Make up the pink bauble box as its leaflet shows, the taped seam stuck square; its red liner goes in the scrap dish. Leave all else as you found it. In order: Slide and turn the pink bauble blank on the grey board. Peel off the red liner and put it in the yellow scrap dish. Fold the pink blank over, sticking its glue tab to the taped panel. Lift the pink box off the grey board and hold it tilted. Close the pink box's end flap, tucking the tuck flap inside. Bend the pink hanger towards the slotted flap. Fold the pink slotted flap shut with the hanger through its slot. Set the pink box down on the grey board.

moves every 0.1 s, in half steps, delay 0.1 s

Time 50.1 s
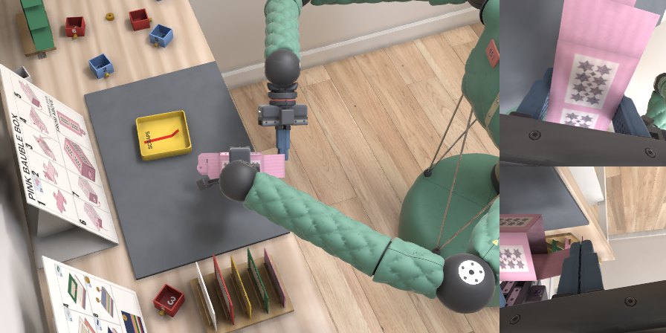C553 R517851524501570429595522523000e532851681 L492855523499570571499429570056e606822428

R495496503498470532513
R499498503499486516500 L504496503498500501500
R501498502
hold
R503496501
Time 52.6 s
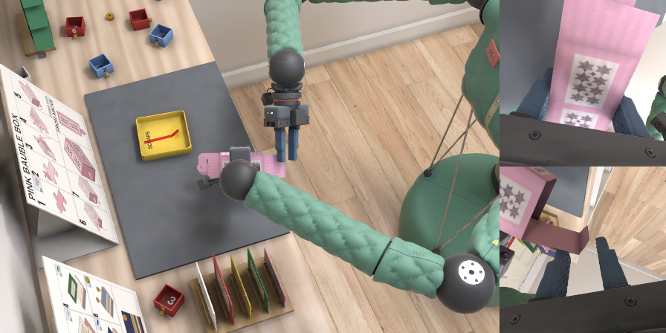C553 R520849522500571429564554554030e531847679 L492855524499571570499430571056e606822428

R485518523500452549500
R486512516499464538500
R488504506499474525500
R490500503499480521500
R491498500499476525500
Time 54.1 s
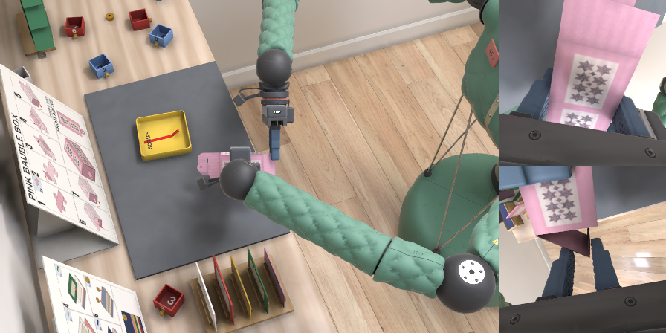C553 R513853526500570429489571570016e532846685 L492855524499571570499430571056e607822428

R505502504500492509497
R503500505500490509500
R498500505501490511500
R496500505500488513500
R493500504500486513500
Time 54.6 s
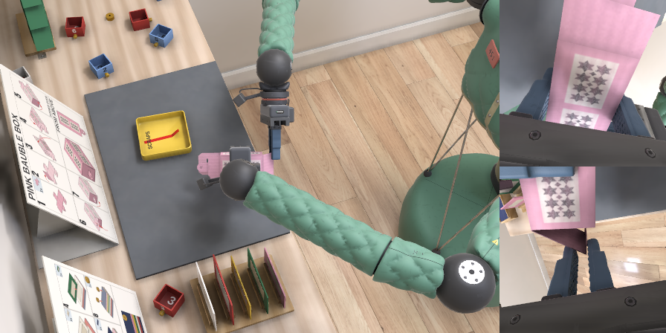C553 R513854526500571429477569569013e532847686 L492855524499571570499430571056e607822428

R491500505499484516500
R491500505500484518500
R491500505498482519500
R491500505499484516500e500500500
R496502506501494506500
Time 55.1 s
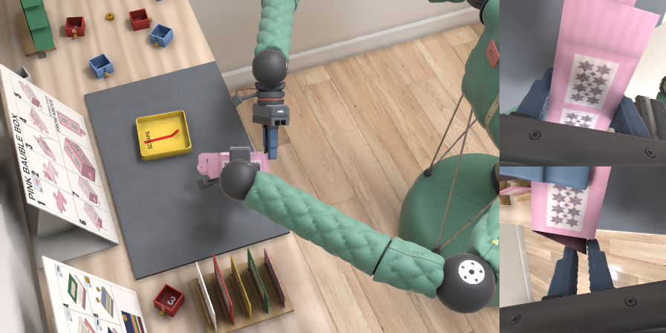C553 R510855527500570429457564563013e532847686 L492855524499571570499430571056e606822428

R499502507500506496500
R501502506500518482500
R502500504499524476503
R501498502500526473500
R498498501500526473500
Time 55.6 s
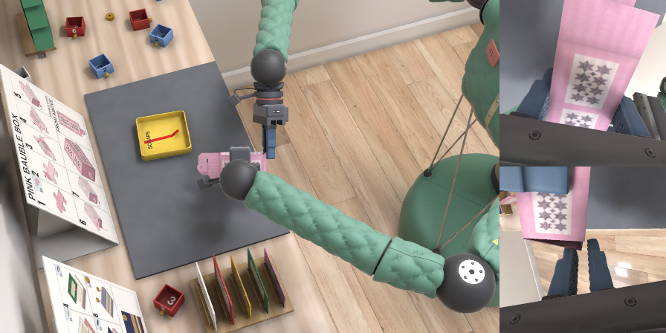C553 R509856528500570429472568567015e533847688 L492855524499571570499430571056e607822428

R496496500500526473500
R494496501502524477500
R492496502502516486500
R494496501
hold
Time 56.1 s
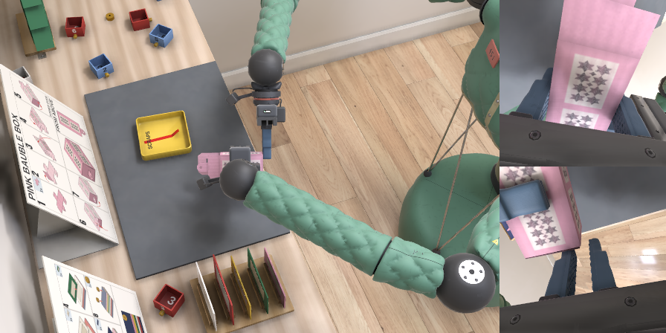C553 R508856528500570429499571570016e533848687 L492855524498571570499430571056e607822428

hold
R503494505
R505488511
R507472523
R503458532
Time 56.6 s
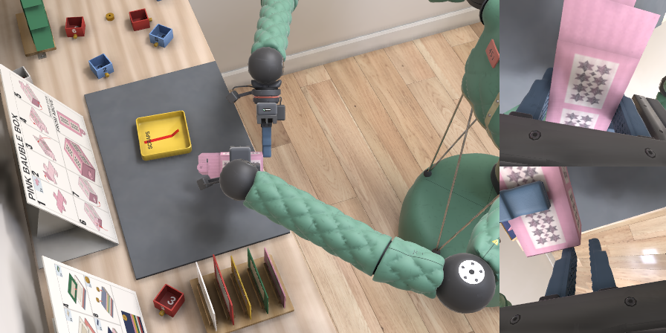C553 R508854530500570429499571570016e533847688 L492855524499571570499430571056e607822428

R481448532
R454446524
R429452507e488478477
R415460487e483480457
R409466477e481484445
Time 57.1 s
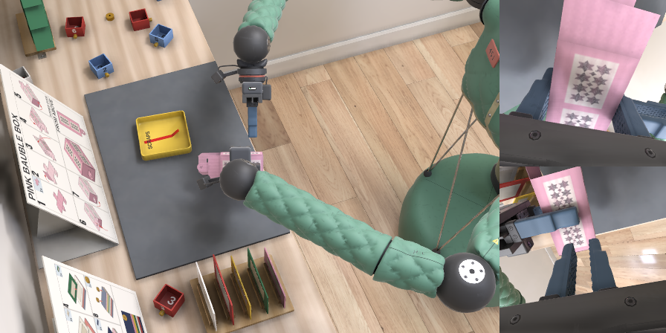C553 R494841534500570429499571570016e531840688 L492855524499571570499430571056e607822428

R414474472500502500503
R416478471 L503496501
R426486473
R435496473
R446508474
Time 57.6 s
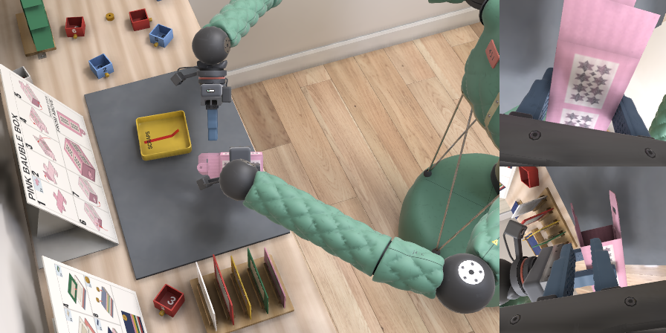C553 R474837528500570429499571570019e528837676 L492855524499571570499430571056e607822428

R465512480e494504458
R480510488
hold
hold
hold
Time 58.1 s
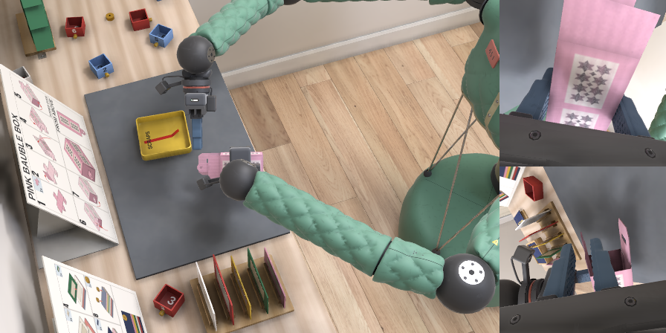C553 R467840524500571429499571571019e527837669 L492855524499571570499430571056e607822428

hold
R500502496
R499506489500498500500
R499516480
R500522473
R500528469
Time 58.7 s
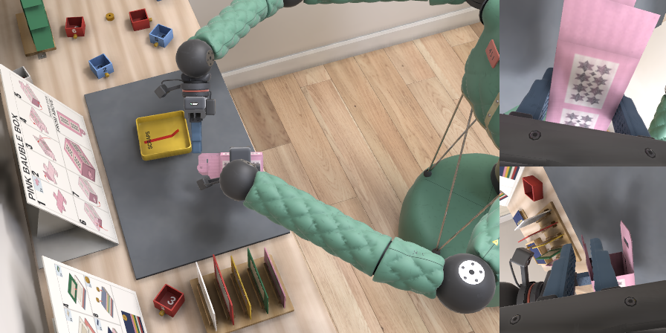C553 R467842522500570429499571570019e526838667 L492855523499571570499430571056e607822428

R502524472
R503518480
R503510487500500500481
hold
hold
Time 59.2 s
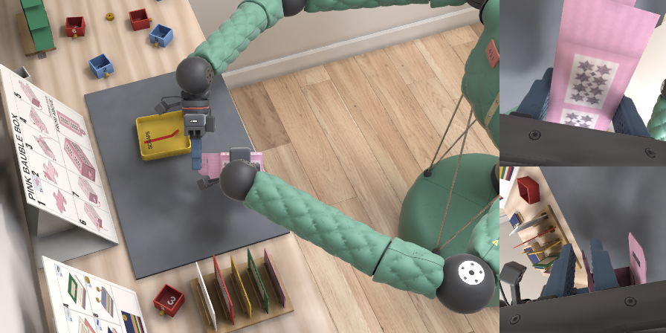C553 R466848515501571429499571571019e526841661 L492855523499571570499430571056e607822428

hold
R502498504
R503502505499502498500
R503506510500504496500
R508512516500504496500
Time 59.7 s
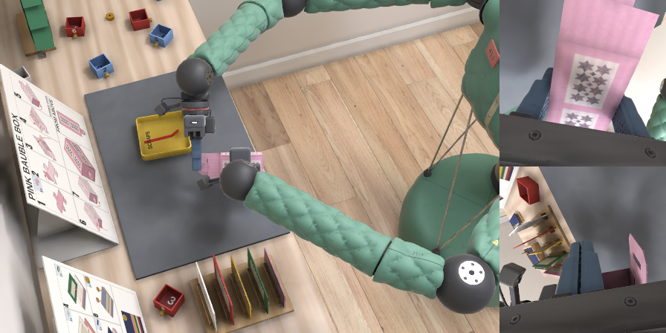C553 R467849515501570429499571570000e526841661 L492855523499571571499429571056e607822428

R514516522
R522512520499490512500e504512516
R526504511500474527500
R524498503500464536500
R519494497500460540500
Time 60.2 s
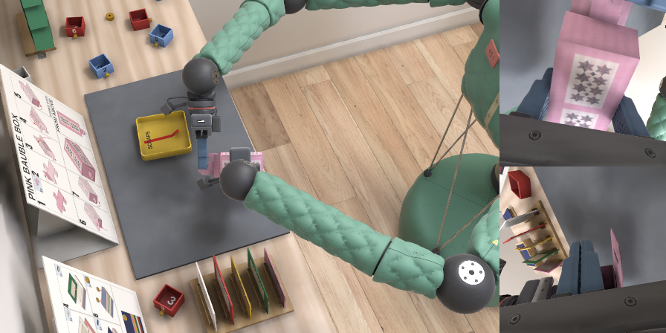C553 R470853519500570429490571570000e527843667 L492855524499571571499429571056e607822428

R512492496500460540500
R512490496500460540500
R512490496500460540500
R512490496499460538500
R508494498499470530500e499500489
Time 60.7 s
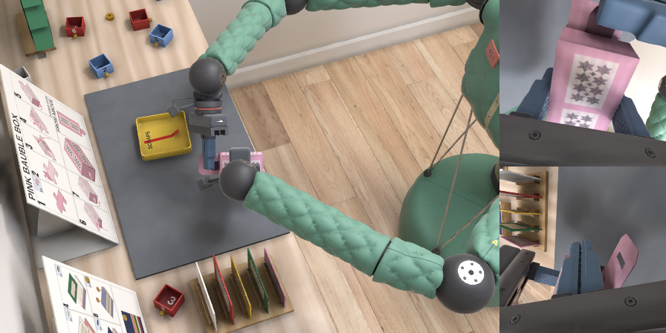C553 R474851517500570429442558557001e527844666 L492855524499571571499429571056e606822428

R507496501501480520500e499500489
R504496503500490509500
R502498504500500500500
R495502507502522477500
R489504510501540459500
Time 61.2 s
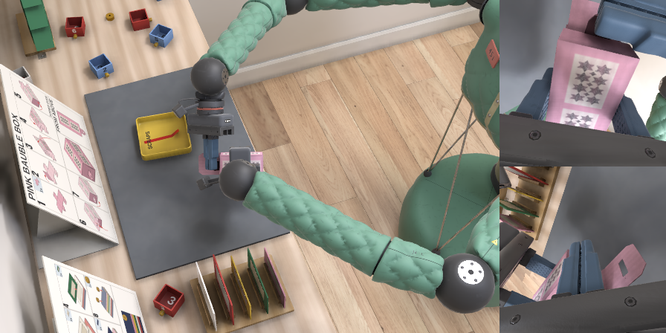C553 R475850516500570428425548546001e527844666 L492855524499571571499429571056e606822428

R485506510502546452500
R487504509502542456512
R492500506502526474500e499500489
R498498505500510491500e498498492
hold
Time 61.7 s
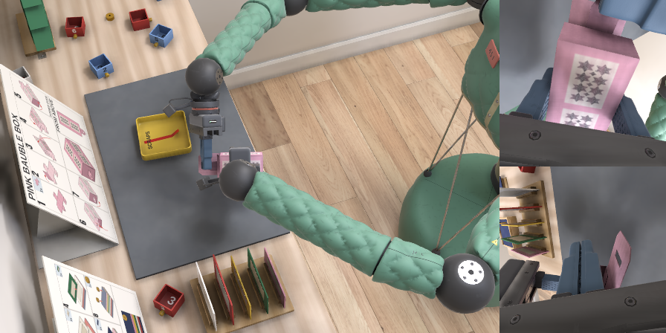C553 R472852518501570429463567565000e527844666 L492855524499571571499429571056e606822428

hold
hold
hold
R501490506
R500482513502502499505
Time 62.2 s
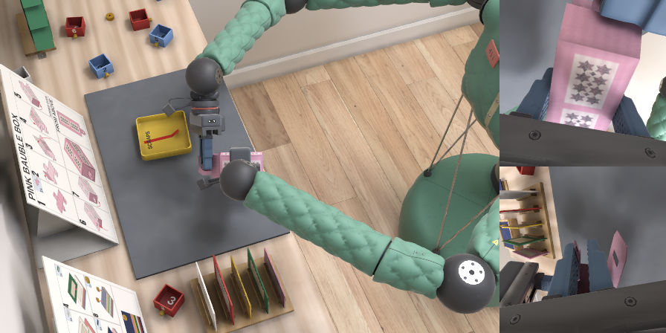C553 R472852518501570429465567565013e527843667 L492855523499571570499430571056e607822428

R500470527501504497500
R500464536500504496521
R500468536499504494500
R500478531499506494524
R503492523
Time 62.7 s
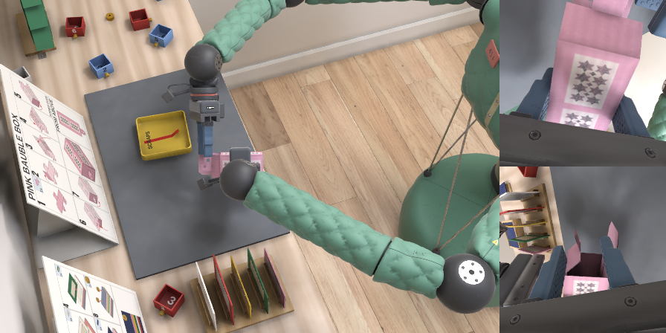C553 R471845525501570429469568567048e528841673 L492855524499571570499430571056e607822428

R506504512501502497511
R505506506501502497500
R505502504
hold
hold
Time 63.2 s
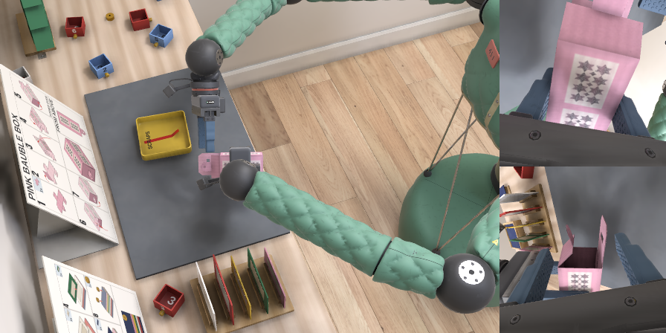C553 R472846528501570429472568568070e528842675 L492855523499571570499430571056e607822428

hold
R501500497
R503506492498500501497
R503516485499498503500
R504520482498496505500
R506518490498490510476
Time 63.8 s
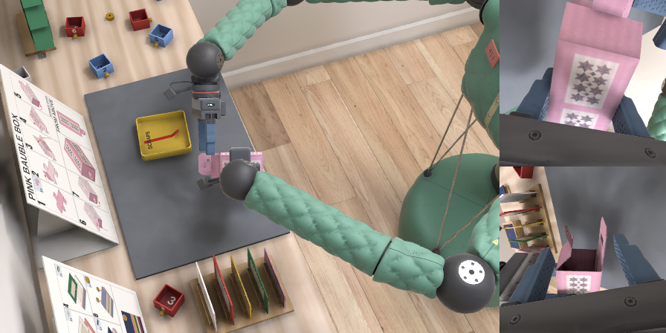C553 R472848526500570429472568567067e528843674 L492855524499571570499430571056e607822428

R510512502498484514460
R514504506500486513500
R516498505501490511495
R514496502
R510496502499498503500
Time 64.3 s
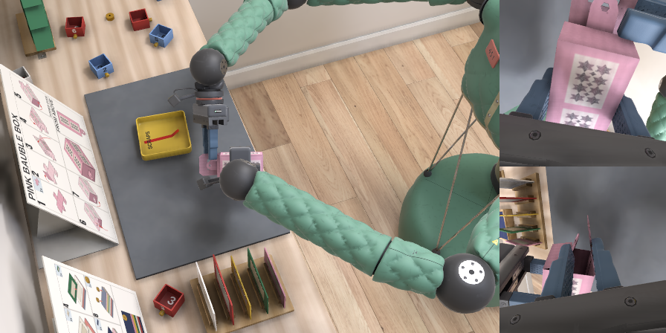C553 R474852525501570429458565563022e529845674 L492855524499571570499430571056e607822428

hold
hold
hold
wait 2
R503494501
hold
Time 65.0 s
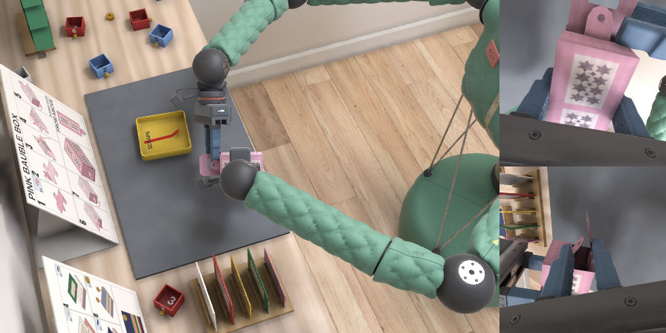C553 R475852525501570428457565563022e529846675 L492855524499571570499430571056e607822428

hold
R501496502
hold
hold
R502494499
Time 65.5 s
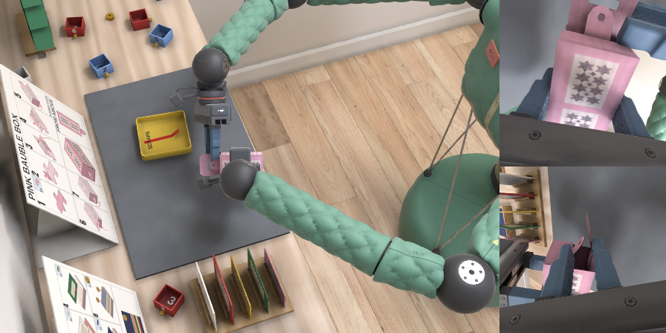C553 R475851525501570428457565563022e529845675 L492855524499571570499430571056e607822428

R502490495
R503488492e495494482
R503486492
R502484490
R501486488
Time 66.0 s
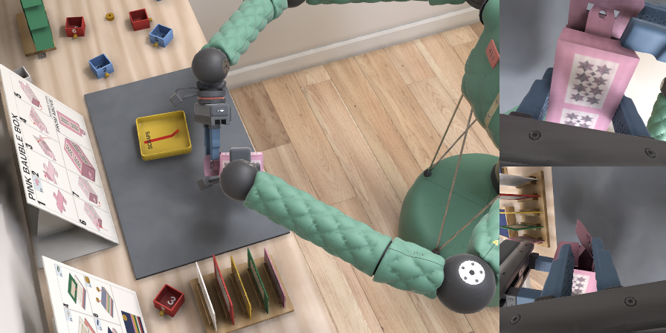C553 R475850524501570428457565563022e528843673 L492855523499571570499429571056e607822428

R501486488
R500486491
R502484490
R504484491
R504488494
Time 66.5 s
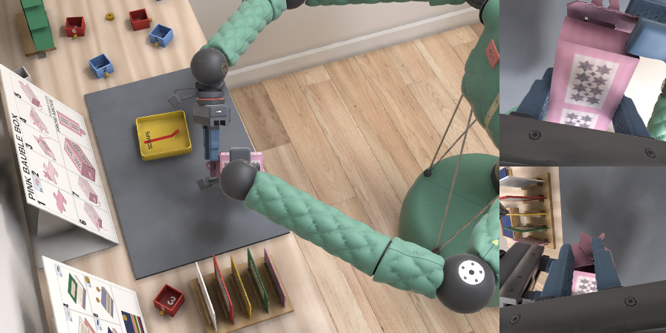C553 R475847520501570428457565563022e528842670 L492855524499571570499430571056e607822428

hold
hold
hold
R496496505501502497500
R490496507500508491500
R483498511499520480500
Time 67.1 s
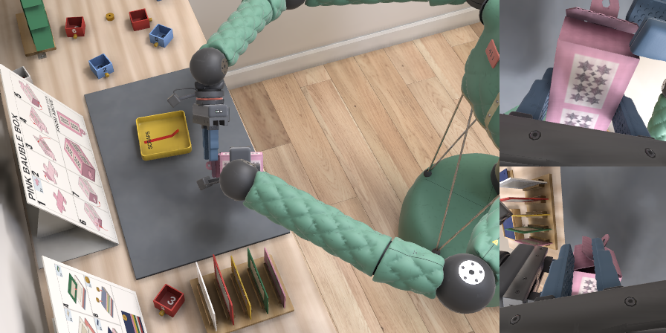C553 R474846520501570429458565563022e527841669 L492855524499571570499430571056e607822428

R480502514500530469500
R488506517501542457500
R499510516501550450500e502506504
R508516512501550450500e502508504
R511518503501546453500e502510499
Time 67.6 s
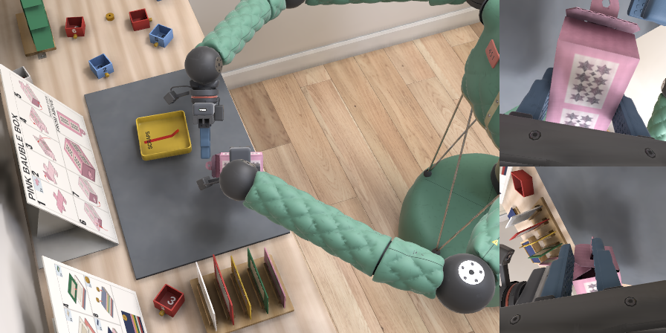C553 R472848524501570428513571569022e528842672 L492855524499571570499430571056e607822428

R513522491502532468500e501518484
R512518483501516484500e499516476
R510512484
R507506492499502498478
R505500497
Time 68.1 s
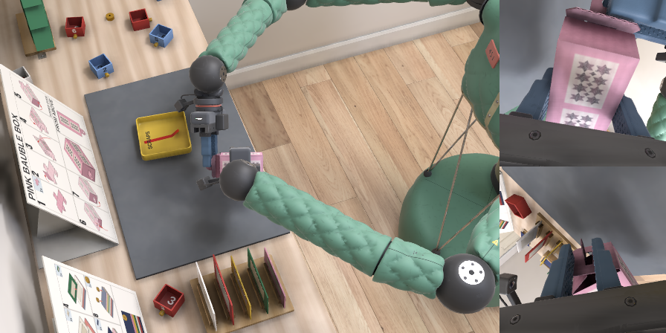C553 R474853521501570428534567566022e528844671 L492855523499571570499430571056e607822428

R503498501
hold
R501496502501498502500
R504496503500492509500
R507496501499484516500
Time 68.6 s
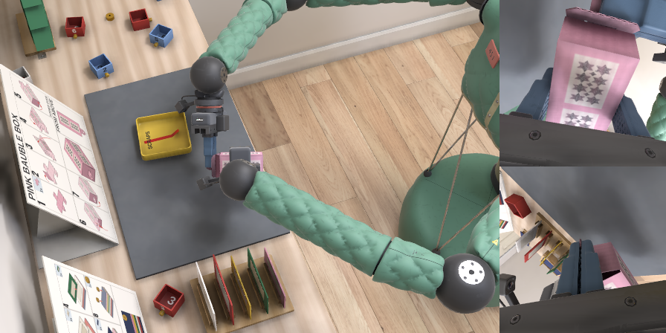C553 R474854520501570428533567566001e528844671 L492855524499571571499429571056e607822428

R510496502499478521500
R512496501500476522500
R513496500500476522500
R517496498498476523500
R518496500499482516500
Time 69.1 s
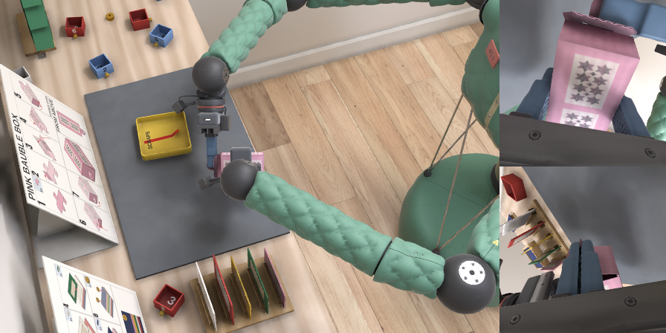C553 R475853520500570428507571570001e528844671 L493855524499571570499430571056e607822428

R516496501500490509500
R513496500
R513496500
hold
hold
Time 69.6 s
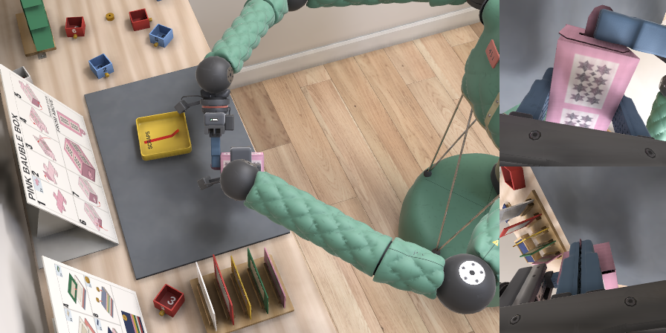C553 R477853520500570428499571570001e528845671 L493855524499571570499430571056e607822428

R504496500
R500496500499498498515
R500496500
R501496502500500500500
R503496501
R501496502500500500503
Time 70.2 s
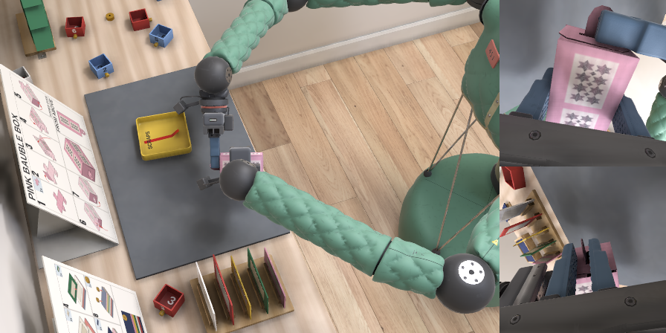C553 R477853520501570428499572570016e528845671 L492855524499571570499430571056e607822428

R497494504
R491490509500500500514
R483484515e498496492
R475476522500500500520e497490495
R473470527e497492495
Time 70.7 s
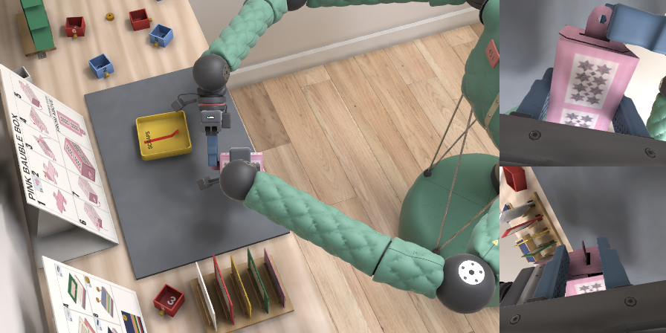C553 R475852522501570429499571570033e528844671 L492855523499571570499430571056e607822428

R478470527500500500508e499494498
R484476522e498494496
R489482514
hold
R499494503
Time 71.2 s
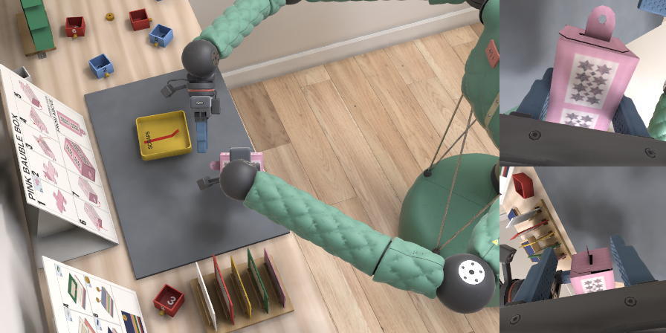C553 R469846527501570429499571570061e528840674 L492855524499571570499430571056e607822428

hold
hold
R501492511
R497484521500500500505
R490470541 L502502499491500500500
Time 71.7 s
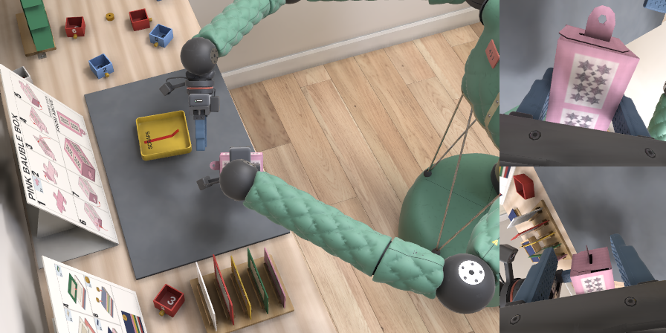C553 R469845529501570429499571570061e528840675 L492855524499571570499430571056e607822428

R485458555500500500509 L501508497481500498500
R481450568e499498507 L500516496463500498500e471456526
R480450571500500500505e504482529 L498522492448498499500e461436533
R479450573e505474536 L498524487437498500500e452424547
R480446575498500501504e506478533 L499528485432498499500
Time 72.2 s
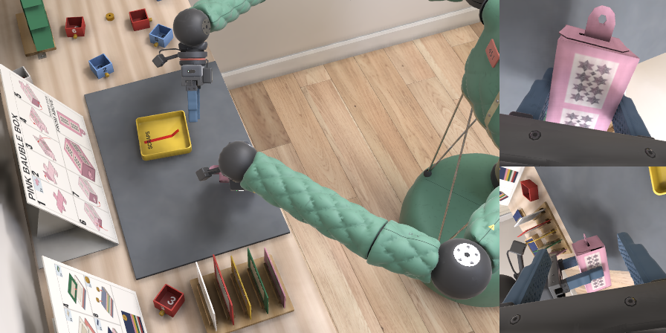C553 R464835544501570429499571570075e529837682 L492860522499588547498453588056e603812431

R483450567 L499526485432500499500
R482454561 L499528485441500499500
R488466542 L499524489462500499500
R493478526 L501522493480500501500
R500488509 L503520496
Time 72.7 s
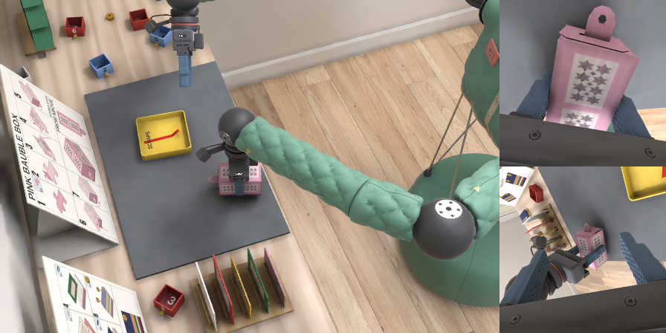C553 R459824560501569428499572569079e532832692 L491868518499600500497500600056e593796444

L504516498
L504508498
L503504501
R503496501 L503500501
hold
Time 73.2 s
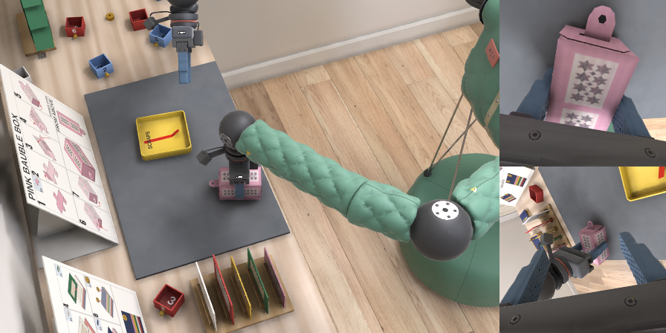C553 R459823561501570428499572570079e532831692 L491871519499600499498501600056e593797444

L502498499
hold
hold
L502498499500500500500
R503496496
R504496495
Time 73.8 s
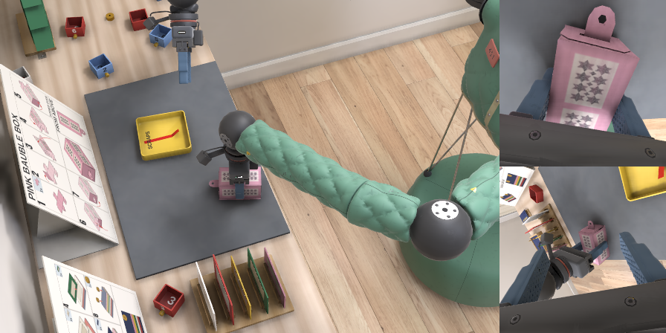C553 R459823561501570428499572570079e532831693 L491871518499600499497501600056e593798444

hold
hold
hold
L504498498500500500526
hold
L502496499
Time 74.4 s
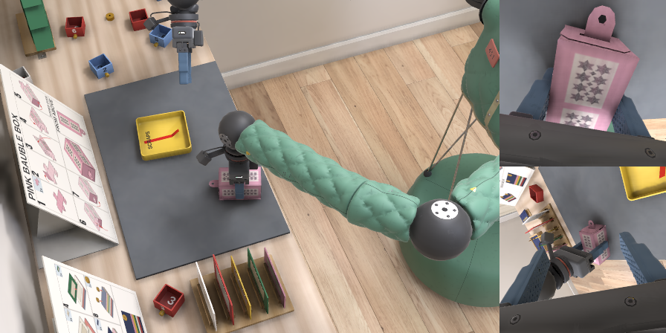C553 R459823560501570428499572570079e532831692 L491871518499600499497501600074e593798444

hold
L502490499
L502480499
L502460499e494490510
L504438498e495478512
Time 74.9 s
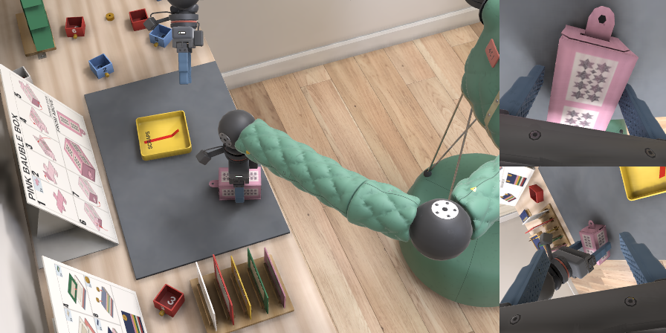C553 R459823560501570428499572570079e532831692 L491870518499600499497501600082e593797444

R502496499 L504420500e498474510
L502406499e497470513
L502408499e497472513
L502412499e497470515
L503430501
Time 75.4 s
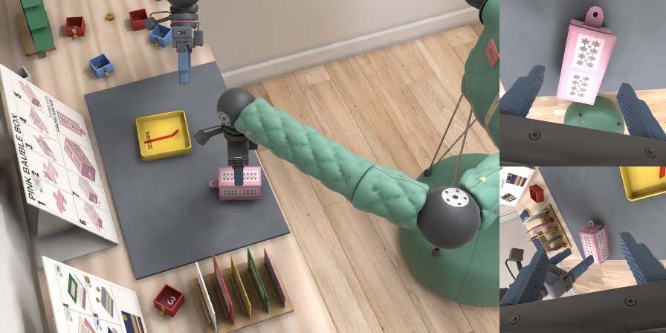C553 R459823560501570428499572570079e532831692 L491850518499600499497501600082e595787445

L503450501
L504474498
hold
L502496499
R504496498
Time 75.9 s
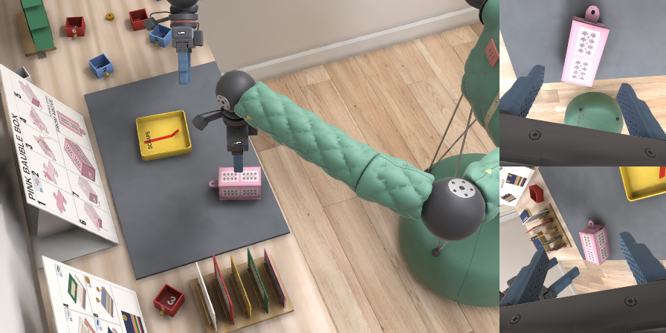C553 R459823560501570428499572570079e532831692 L491839518499600499497501600082e596782446

hold
hold
L504496498
L504496495
hold
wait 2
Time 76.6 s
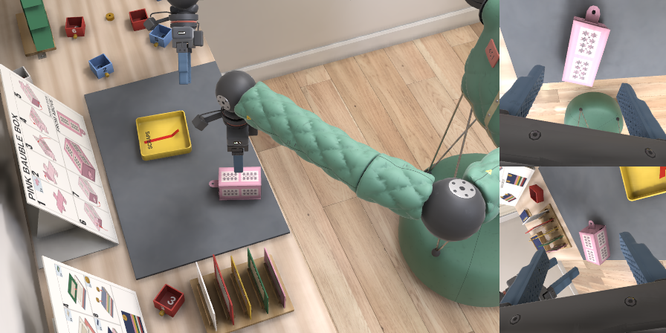C553 R459823560501570428499572570079e532831692 L491839518499600499497501600082e596782445

hold
hold
hold
hold
hold
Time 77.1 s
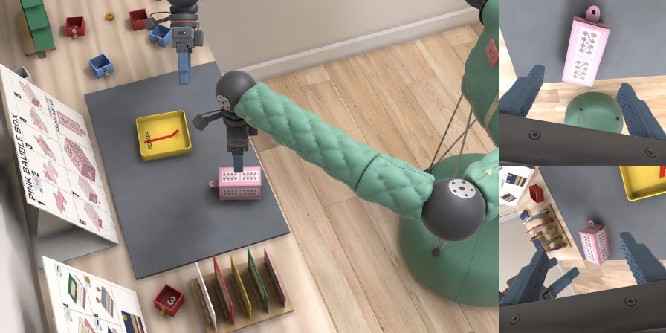C553 R459823560501570428499572570079e532831692 L491839518499600499497501600082e596782445

hold
hold
hold
hold
hold
